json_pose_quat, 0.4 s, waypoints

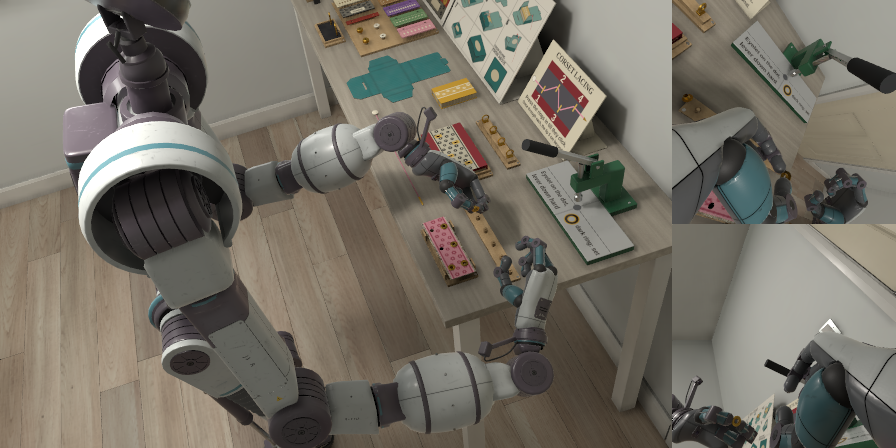R 601 -140 125, 1 100 -2, 71 1 71, 10, tips 24 37 133, 26 80 135, 8 54 93. L 569 -19 135, 0 -98 -18, -72 -12 69, 2, tips 25 -42 133, 27 -72 135, 9 -56 79. Base. Camera 189 -1028 1293, 6 69 -72, 95 -26 -17
{"right": {"position": [0.601, -0.140, 0.125], "rotation": [0.265, -0.277, -0.658, -0.648], "gripper": 0.010, "thumb": [0.024, 0.037, 0.133], "index": [0.026, 0.080, 0.135], "middle": [0.008, 0.054, 0.093]}, "left": {"position": [0.569, -0.019, 0.135], "rotation": [0.591, 0.707, -0.297, 0.249], "gripper": 0.002, "thumb": [0.025, -0.042, 0.133], "index": [0.027, -0.072, 0.135], "middle": [0.009, -0.056, 0.079]}, "base": [0.000, 0.000, 0.000]}

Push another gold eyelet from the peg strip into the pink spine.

{"right": {"position": [0.600, -0.140, 0.124], "rotation": [0.266, -0.277, -0.659, -0.647], "thumb": [0.024, 0.036, 0.134], "index": [0.026, 0.081, 0.135], "middle": [0.008, 0.055, 0.093]}, "left": {"position": [0.569, -0.018, 0.133], "rotation": [0.650, 0.655, -0.268, 0.276], "gripper": 0.000, "thumb": [0.024, -0.046, 0.131], "index": [0.028, -0.067, 0.133]}, "base": [0.000, 0.000, -0.001]}
